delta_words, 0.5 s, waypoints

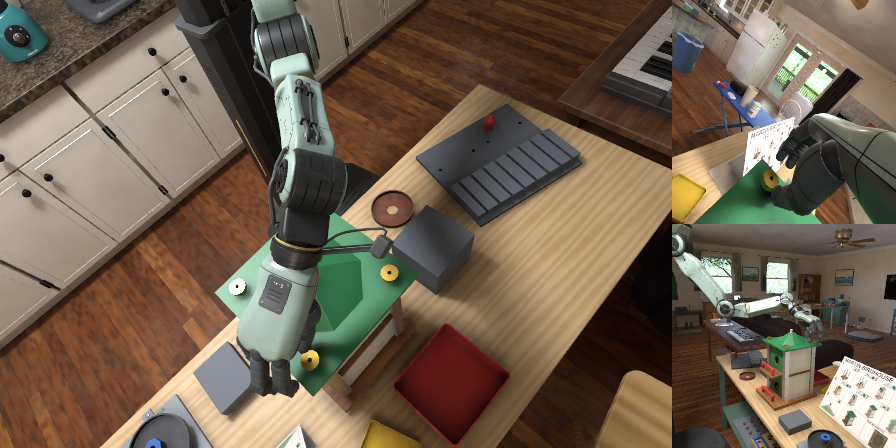R -159 566 120, -11 97 -23, -44 -26 -86, 36, tips 14 29 148, 30 84 150, 8 83 150, -13 48 79. Base. Camera 915, -15 85 51, 98 18 0

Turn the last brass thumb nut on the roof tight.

R right 18 down 1 near 27 tipaway 0 open 2t508498501i500501500m500500500r500500500 B500500501
